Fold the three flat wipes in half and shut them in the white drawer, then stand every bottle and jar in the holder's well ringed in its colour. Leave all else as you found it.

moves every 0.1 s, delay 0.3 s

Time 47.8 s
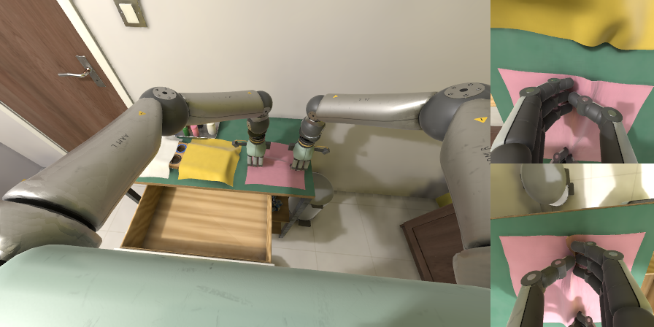C556 R554667365500600500490500401000t500495640i523507644m500511645r477506644e589554313 L509669368500600500510500599000t500502639i523494642m500490644r477496642e454566328 E505556

Rt500505499m500491498r500500501 Lt500505503i500497502m500498502r500497502
Rt500503499i500501501m500492498 Lt500501501i500499501m500499501r500500501
Rt500501500i500502501m500493498r500501501 Lt500496498i500502500m500502499r500503499
Rt500503499i500500501m500492498r500499500 Lt500489495i500505498m500506498r500506498
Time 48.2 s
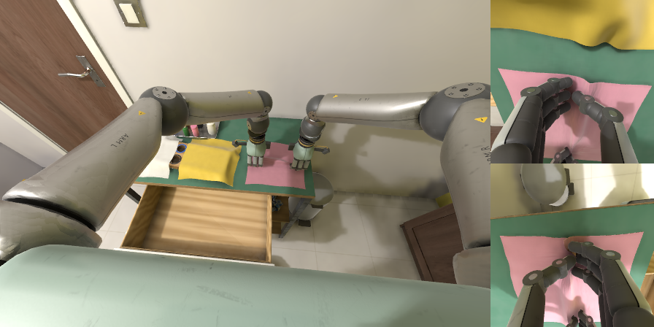C556 R554667365500600500490500401000t500496641i523504644m500512646r477504644e589554314 L509668368500600500510500599002t500509644i523491646m500490646r477492646e454565328 E505556

Rt500511495i500496498m500488496r500495498 Lt500482490i500509496m500510496r500510495
Rt500515492i500493497m500485495r500493497 Lt500482489i500510495m500511495r500510495
Rt500516491i500493497m500485494r500493497 Lt500484491i500508497
Rm500484494 Lt500507504i500493504m500499501r500493504
Rt500516491r500495498 Lt500505505i500494505m500503501r500495505
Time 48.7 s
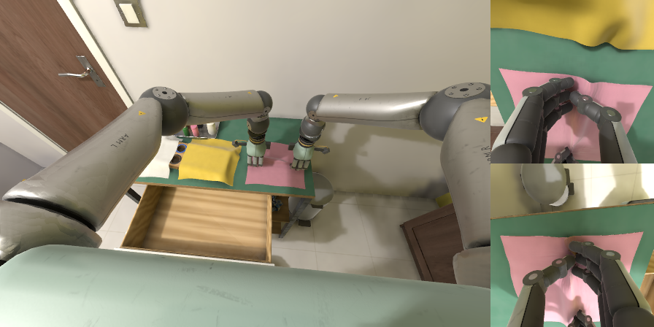C556 R554667365500600500490500401000t500496641i523504644m500511647r477504644e589554314 L509668368500600500510500599000t500504641i523495644m500491645r477497644e454565328 E505556

Lt500503504i500497504
Lt500499502m500504501r500501502
Lt500497501i500503501m500505500r500503501
Ri500498500m500483494 Lt500496500i500504500m500506500
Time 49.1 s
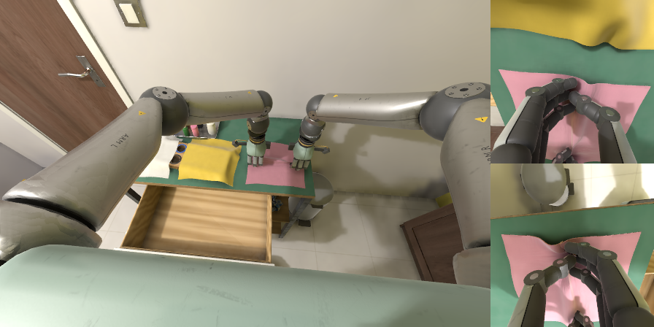C556 R554667365500600500490500401000t500497641i523498642m500512647r477501643e589554314 L509668368500600500510500599000t500505643i523496645m500490646r477498645e454565328 E505556

Rr500495498 Lm500507499
Ri500499500 Lt500498499i500501499m500503499r500501499
Rt500510494i500503501m500487495r500499499 Lt500500499i500497500m500501499r500498500
R499501498t500501500i500508503m500493498r500505502 L499501499t500499499i500498500m500504499r500498500
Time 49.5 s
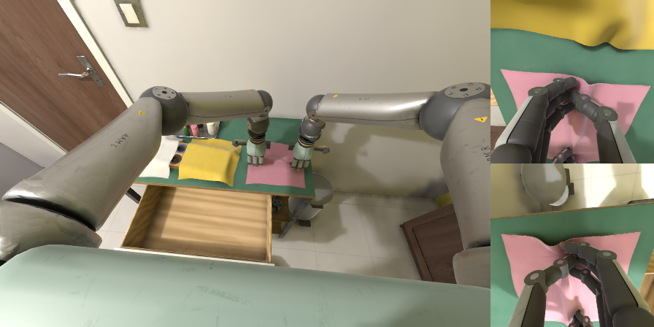C556 R554667365500600500490500401000t500497641i523497642m500512647r477500643e589554314 L509668368500600500510500599000t500505646i523498647m500492648r477499647e454565328 E505556

R499500498t500489503i500515504m500501499r500512503 L499500499t500503499i500495500m500502499r500494500
Rt500491504i500511504m500498500r500509504 Lt500501499i500498500m500504499r500497500
R499499498t500487503i500510502m500501499r500510502 L499499499t500504500i500495501m500501499r500494500
R500497499t500494502i500504501m500501500r500504501 L499498499t500501500i500498501m500503499r500498500
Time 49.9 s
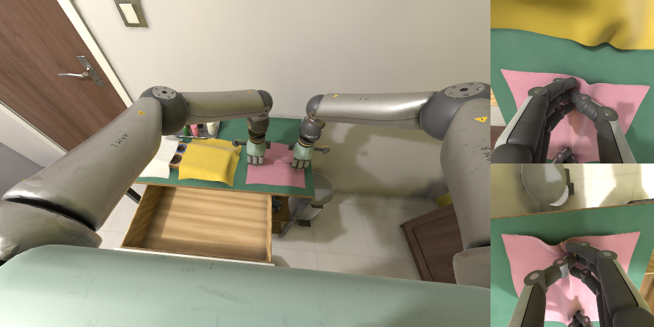C556 R554667365500600500490500401000t500495642i523503644m500512647r477504645e589554314 L509668368500600500510500599000t500506645i523497646m500491648r477498647e454565328 E505556

Rt500494500i500506500m500505500r500506500 Lt500504500i500495500m500499499r500495500
R499497499t500499500i500502500m500502500r500501500 L500497499t500501500i500498500m500500499r500499500
Rt500496500i500504500m500504500r500504500 Lt500504500i500495500m500496500r500496500
R500497499t500499500i500502500m500502500r500501500 L500497499t500501500i500499500m500499500r500499500
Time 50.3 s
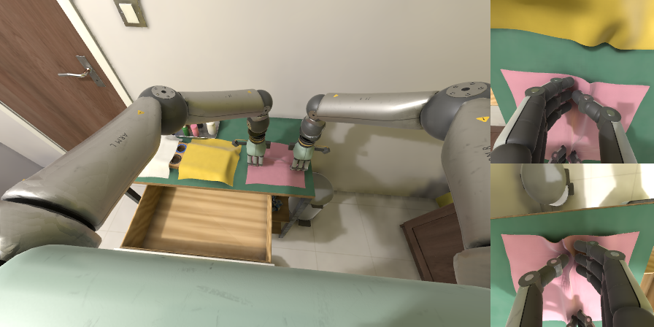C556 R554666365500600500490500401009t500485645i523512646m500512646r477512647e590554313 L509668368500600500510500599000t500509645i523494647m500492647r477494647e454565328 E505556

R500497499t500495500i500505500m500505500r500505500 L500497499t500504500i500496500m500496500r500495500
Rt500499500i500501500m500501500r500501500 L500497500t500501500i500499500m500499500r500499500
R499498500t500496500i500504500m500504500r500504500 L500497500t500504500i500496500m500496500r500496500
R500497500t500498500i500501500m500501500r500501500 L499497500t500501500i500499500m500499500r500499500
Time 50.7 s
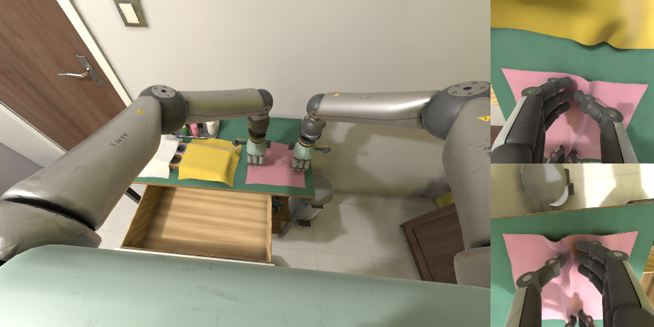C556 R554665365500600500490500401016t500482645i523516646m500516646r477516647e590553313 L509667368500600500510500599004t500512645i523490647m500490647r477490647e454564328 E505556

Rt500495500i500505500m500505500r500505500 L499497500t500504500i500496500m500496500r500496500
R499497499t500499500i500501500m500501500r500501500 L500498500t500501500i500499500m500499500r500499500
Rt500496500i500504500m500504500r500504500 L500498500t500504500i500496500m500496500r500496500
Rt500499500i500501500m500501500r500501500 L500498500t500501500i500499500m500499500r500499500
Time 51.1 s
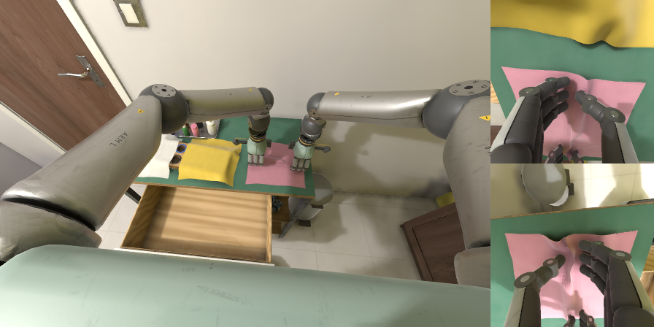C556 R554665365500600500490500401021t500480645i523519646m500519646r477518647e590553313 L509666369500600500510500599008t500514645i523488647m500488647r477488647e454564328 E505556

R500498499t500495500i500505500m500504500r500505500 Lt500504500i500496500m500496500r500496500
Rt500499500i500501500m500501500r500501500 L500498500t500501500i500499500m500499500r500499500
Rt500496500i500504500m500504500r500504500 Lt500504500i500496500m500496500r500496500
Rt500493500i500506500m500507500r500506500 Lt500507500i500494500m500494500r500494500
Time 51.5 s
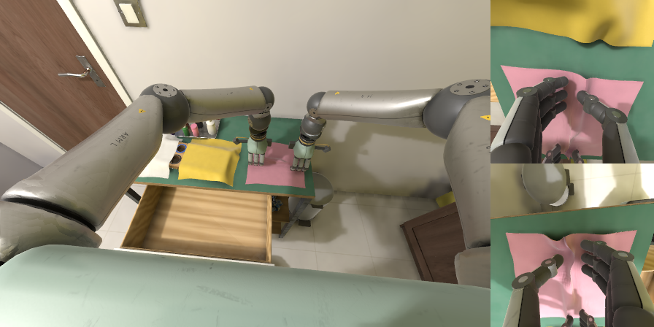C556 R554664365500600500490500401028t500476645i523522646m500522647r477522647e590553313 L510665369500600500510500599014t500517645i523484647m500485647r477485647e455564328 E505556

R499499500t500490500i500510500m500510500r500510500 Lt500510500i500491500m500490500r500490500
Rt500488500i500511500m500511500r500511500 Lt500512500i500489500m500489500r500489500
Rt500488500i500512500m500511500r500512500 Lt500513499i500488500m500488500r500488500
Rt500487500i500512500m500512500r500512500 Lt500516499i500488500m500488500r500488500
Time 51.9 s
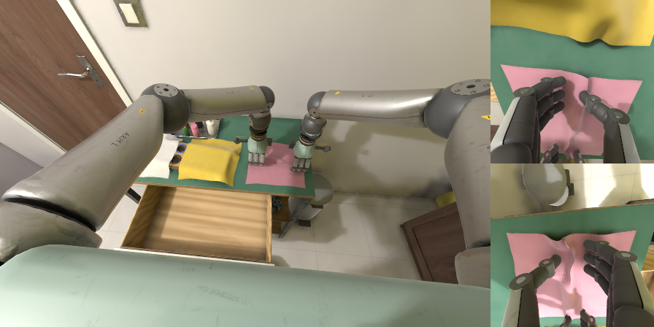C556 R554664365500600500490500401038t500472645i523527646m500527647r477527647e590552313 L510665370500600500510500599023t500521645i523480647m500480647r477480647e455564328 E505556

Rt500487500i500512500m500512500r500512500 Lt500514499i500488500m500488500r500488500
Rt500487500i500512500m500512500r500512500 Lt500513500i500488500m500488500r500488500
Ri500509500m500509500r500509500 Lt500511500i500488500m500488500r500488500
Lt500512500i500488500m500488500r500488500
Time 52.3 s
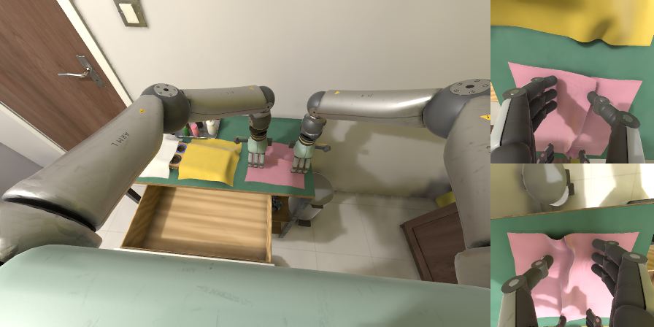C556 R554664365500600500490500401068t500457645i523542647m500542647r477542647e590553313 L510665370500600500510500599055t500538645i523465647m500465647r477465647e455564328 E505556

Li500491500m500491500r500491500
hold
hold
Lt500502500
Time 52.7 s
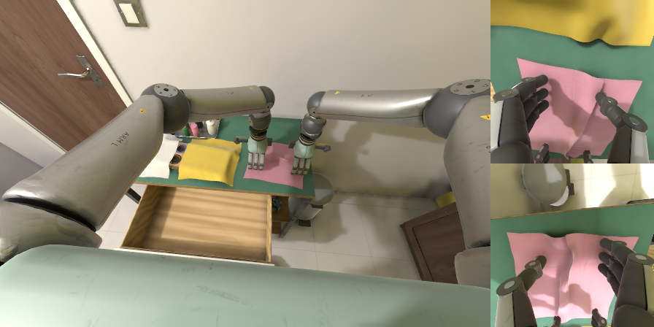C556 R554664365500600500490500401085t500448645i523551647m500551647r477551647e590553313 L510665370500600500510500599081t500550645i523451647m500451647r477451647e455564328 E505556

Rt500499500
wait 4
R499495497 L498495497t500499500
R498491494t500501500i500499500m500499500 L497490495i500501500m500501500r500501500
R498490493t500503500 L497489494
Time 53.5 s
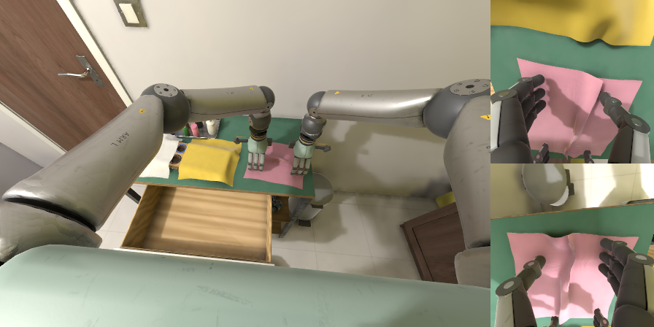C556 R554664365500600500490500401086t500447645i523551647m500551647r477551647e590553313 L510665370500600500510500599086t500553645i523449647m500449647r477449647e455564328 E505556

R497492492t500508500i500496500m500497500r500498500 L497491493t500498500
R497495491500501500500t500502500i500497500 L496495493i500499500m500499500r500499500
R497498489t500503500i500495500m500496500r500496500 L495498492t500494500i500502500m500503500r500502500
R496500487499502500500i500495500m500495500r500496500 L496500491499501500500t500499500i500501500m500501500r500501500
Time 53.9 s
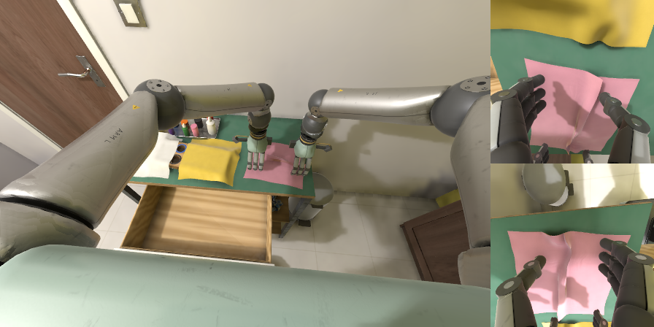C556 R553661363500600500490500401084t500449645i523550647m500550647r477551647e592551313 L509662368500600500510500599085t500552645i523450647m500449647r477450647e453562329 E505556

R496500485499503500500i500495500 L496501489499502500500t500497500i500504500m500504500r500504500
R496501483500503500500t500502500i500495500m500495500r500496500 L495501489t500497500i500504500m500505500r500504500
R496501484500504500500t500504500i500495500m500495500r500496500 L495502489500502500500t500496500i500506500m500506500r500506500
R495501485500504500500t500507500i500495500m500495500r500496500 L496502489t500493500i500507500m500508500r500508500
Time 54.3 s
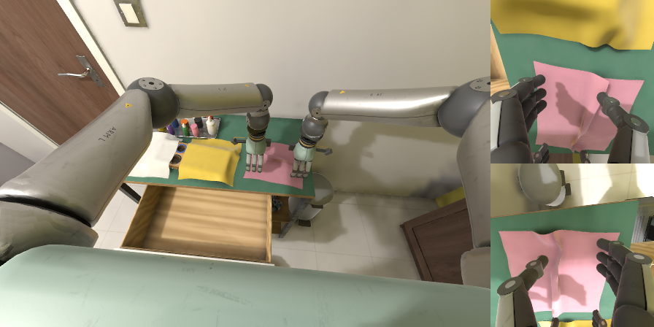C556 R552661358500600500486500401075t500452645i523544647m500545647r477547647e594550311 L508662364500600500512501599080t500549645i523451647m500451647r477451647e449561329 E505556

R495501487500503500500t500509500i500495500m500495500r500495500 L495502491499501500500t500491500r500506500
R497502489500502500500t500509500i500495500m500495500 L496503493499501500500t500492500i500505500m500505500r500505500
R498502492t500504500i500495500m500495500r500495500 L497503494t500496500i500505500m500505500r500505500
R498504495500501500500t500504500i500497500m500496500r500495500 L498504495t500496500i500505500m500505500r500505500
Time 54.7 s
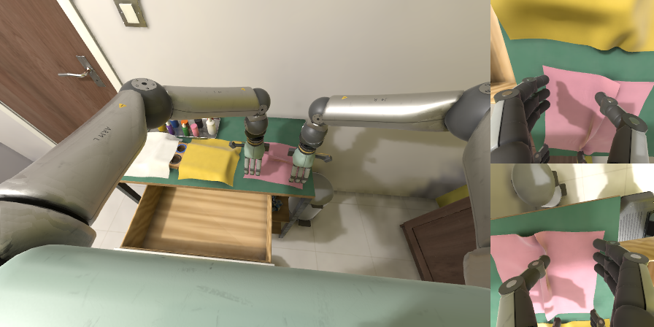C556 R550662352500600500481500402064t500457646i523539647m500540647r477542647e597551310 L506663361500600499514501599067t500543645i523458647m500459647r477458647e445562330 E505556

R498505497r500495500 L498505497t500496500i500505500r500505500
R499506498t500504499i500498500r500498500 L498506498t500494499i500503499r500503499
R499506498t500508498i500496499m500496499r500497499 L499506498t500499500i500501500r500501500
R499505498t500500499i500499500m500499500 L499505499t500496500i500503500m500503500r500502500
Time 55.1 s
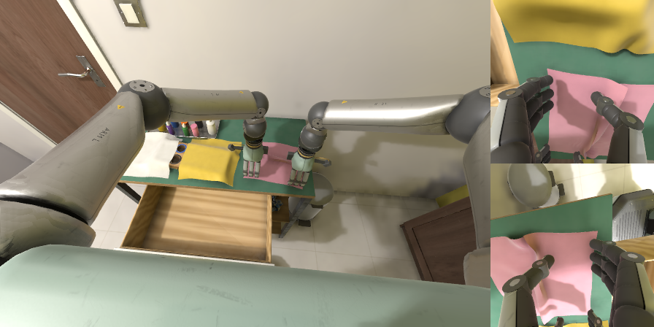C556 R549664350500600500480500402055t500463646i523535647m500535647r477537647e597553310 L505665359500600499515501599056t500538645i523463647m500464647r477464647e444563330 E505556

R499503499i500501500 L499503499t500500501i500501500m500501499r500501500
R500502499 L500502499m500501500
R500502499m500501500 L500502499t500501500
hold
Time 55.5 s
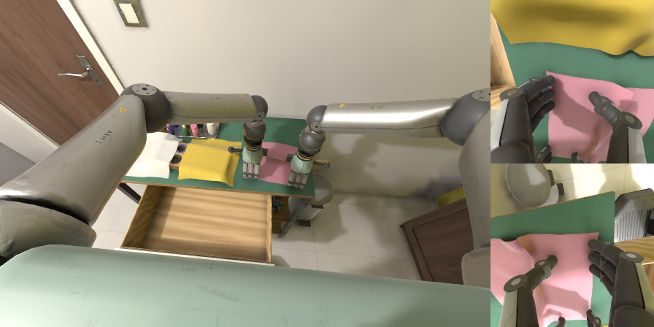C556 R549666349500600500480500402049t500466644i523533646m500533646r477534646e597554310 L505667359500600499515501599052t500535645i523466647m500466647r477465647e445565329 E505556

R500501499 L499501499
hold
Lm500499500
hold
Rr500500501
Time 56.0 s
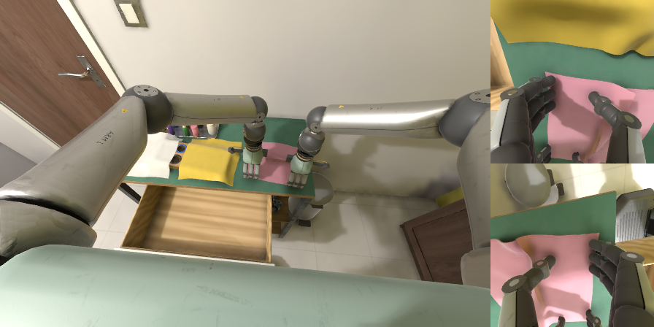C556 R549667350500600500480500402052t500464644i523534646m500534646r477534646e597555310 L505668359500600499515501599052t500536645i523466646m500466647r477466646e445565329 E505556

Rt500501500i500499500m500499500r500499500 Lt500499500i500501500m500501500r500501500
R500501500t500503500 Lt500496500m500502500r500502500
R500501501t500509499i500495500m500495500r500496500 L499501500t500491499i500504500m500504500r500504500
R500501502t500517497i500491499m500491499r500491499 L500501502t500484497i500508499m500508499r500508499
Rt500524493i500486497m500485497r500486497 Lt500478494i500513498m500513498r500513498
R500501503t500521493i500485497m500485497r500485497 L500501503t500481494i500514498m500514498r500513498
R500501503t500513496i500488498m500488498r500489498 L499500502t500488497
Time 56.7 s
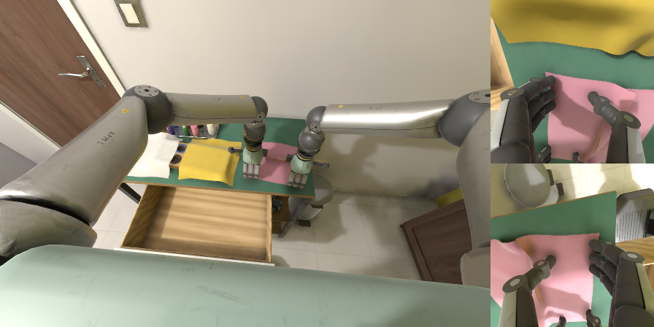C556 R550667350500600499480499402047t500468644i523533646m500533646r477533646e597555311 L505668359500600498515502599046t500531645i523467646m500467646r477468646e446565330 E505556

R500500502t500504500i500494500m500494500r500494500 L499500502t500497501i500506500r500505500
R500499501t500499503i500497501r500497501 L499500501t500514505i500496502m500496502r500495502
R500499501t500495503i500501501m500500501r500500501 L499500501i500493503r500493502
R500499502t500491504i500504502m500503502r500502502 L499500502t500510503i500494503m500496502r500494502
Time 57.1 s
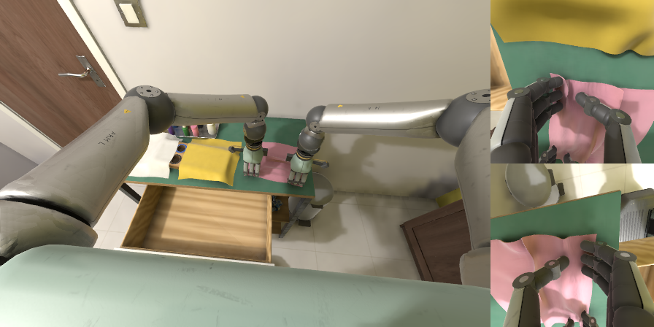C556 R550667351500600499480499402013t500488639i523519644m500519644r477520644e596555310 L505668360500600498515502599014t500512640i523480644m500480645r477480645e446565329 E505556

R500500502t500489504i500505502m500505502r500504502 L499500501m500497502
R500500502t500492504i500503502m500502502r500501502 L499501500t500500501i500499501m500500501r500500501
R500501502t500496502m500501501r500500501 L499501501t500499500i500501500m500501500r500501500
Lt500492498i500505499m500505499r500505499
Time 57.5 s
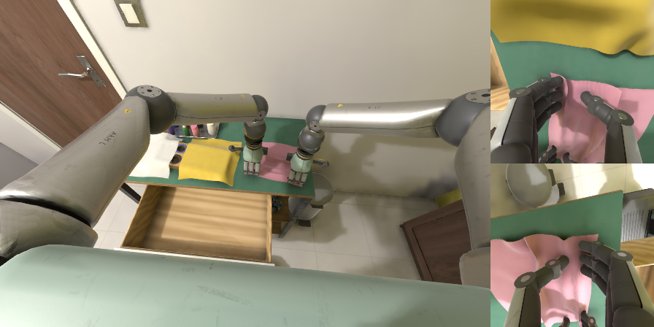C556 R550667352500600500480499402017t500485642i523519645m500519645r477520645e596555311 L506668361500600499515501599028t500523644i523477646m500477646r477476646e447565329 E505556

R500502501 L499502501t500487496i500508498m500508498r500508498
Rr500498500 Li500508498
L499501501t500504502i500500501m500501500r500500501
Rr500497500
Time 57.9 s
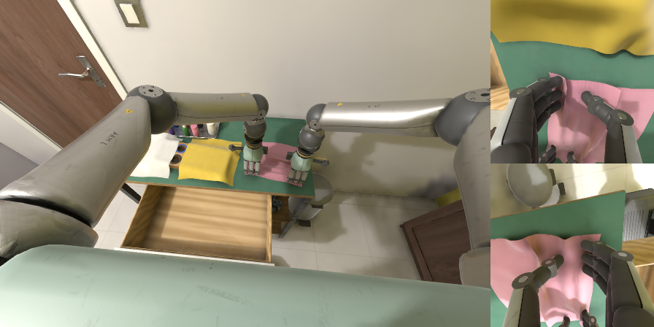C556 R550667353499600499480499402027t500477645i523522647m500522647r477523647e596555311 L506668362500600498515502599025t500521644i523478647m500477647r477477647e448565330 E505556

Lt500509503i500496501r500497501
Rm500499500 Li500496501m500499501r500497501
Rr500496500 Li500496501m500499501
Ri500499500 Lt500503501i500496501
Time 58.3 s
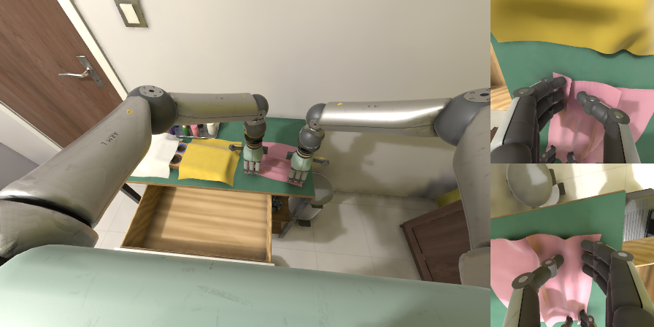C556 R550667353499600499480499402027t500477645i523522647m500522647r477523647e595555311 L506668363500600499515502599022t500519644i523481646m500479646r477480647e448565330 E505556

Rm500498500r500495499 Li500496501
Rt500502500i500497500m500497500r500497500 Lt500501500i500499500r500499500
R500502501t500504499i500498499m500497499r500496499 L499501500t500497499i500502500m500502500r500502500
R500502502t500509497i500495498m500494498r500494498 Lt500492498i500504499m500504499r500505499
Rt500516494i500491497m500491497r500490497 L499501501t500486495i500508498m500508498r500508498
R500502502t500520492i500489497m500489497r500485496 L499501502t500481492i500511496m500512496r500511496
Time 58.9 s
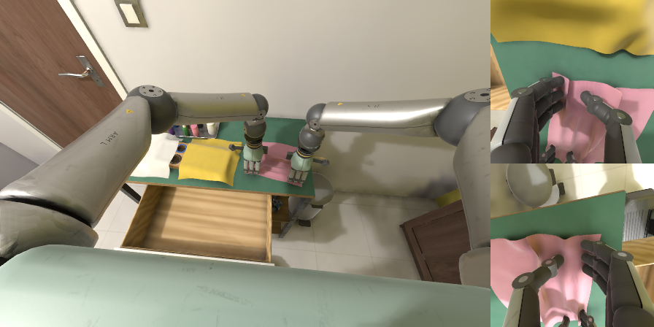C556 R550667353499600499480499402025t500479645i523521647m500521647r477523647e596555311 L506668363500600499515501599025t500522645i523479646m500479647r477479647e448565330 E505556

R501501502t500518492i500489497m500490497r500485496 L499501502t500481491i500512496m500513496r500512496
R501500501t500513494i500491498m500491498r500488497e496497502 L500500501t500506504i500498502m500499502r500499502
R500500500i500493498m500493498r500490497 L500499500m500496502r500494503
R499499501t500506498i500496499r500494499 L500499500t500503503i500497502m500500501r500498501
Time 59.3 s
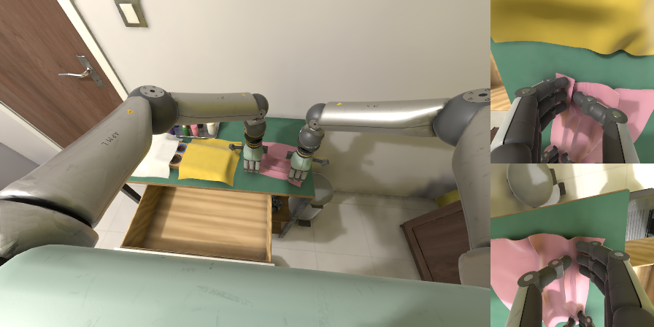C556 R550667354499600500480499402000t500495639i523511644m500511644r477514645e595555311 L506669363500600498515502599000t500506639i523489643m500488644r477489644e448565329 E505556

Ri500497500m500493498 L499500500t500489496i500505498m500506498r500506498
R500500501t500507498i500497500m500491498r500496500 L499501500t500480490i500510496m500511496r500511496
R500500501t500508497i500497500 L500500501i500510496m500511496r500510496
R500500501t500509496i500496499m500489497r500495499 Lt500485492i500508498m500511497r500508497
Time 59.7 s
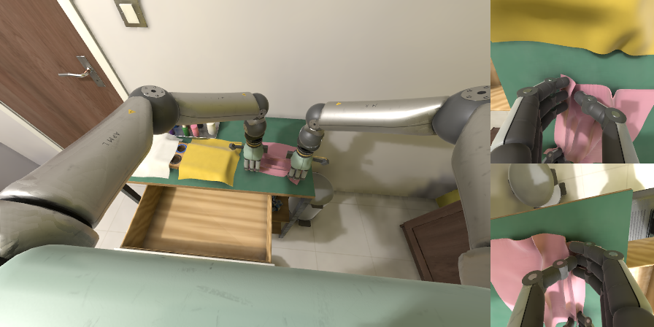C556 R550667354500600500480500402000t500499638i523505642m500511644r477506643e594554311 L506668364500600499515501599005t500509642i523487645m500487645r477488645e449565329 E505556

R501500502t500510495i500496499m500488496r500494498 L499500501
Ri500496499m500487496r500494498 L499500501
Rt500510495 Lt500486492i500503499m500514495r500506498
Rm500486495r500496499 Lm500514495
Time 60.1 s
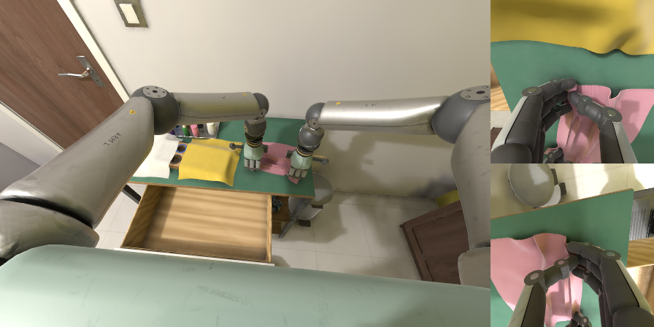C556 R550667355500600500480500402000t500501639i523501642m500511645r477504643e594554312 L506668365500600499515501599000t500503640i523497642m500487646r477495643e449565329 E505556

R500501500i500498500m500485495
Rt500510494i500498500r500496499 Lm500515495
Rt500511494i500497499r500495498
Rm500484494 Lr500506498
hold
Rr500495498 Lt500486492
R500501499 L499500500
R500499499 L499498500
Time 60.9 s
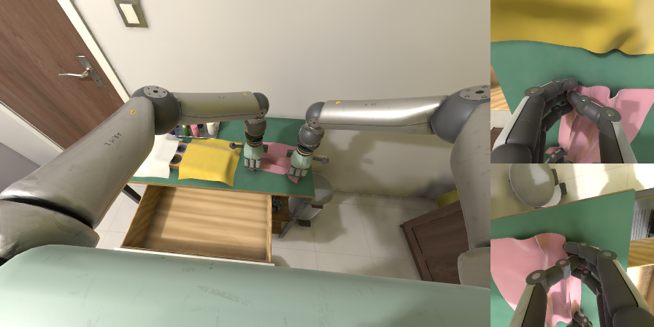C556 R550667356500600500480500402000t500502639i523497641m500512646r477501643e594554312 L506668365500600499515501599000t500503640i523499642m500487646r477496644e450565329 E505556

R500496500t500511493 L499495500i500502500
R500493499m500483494 L498492500
R500490498i500499500r500497499 L499490499t500486492m500516495
R499489499i500499500m500482493 L499489498i500502499m500517494r500504498
R499489499t500511494i500499500 L499489498
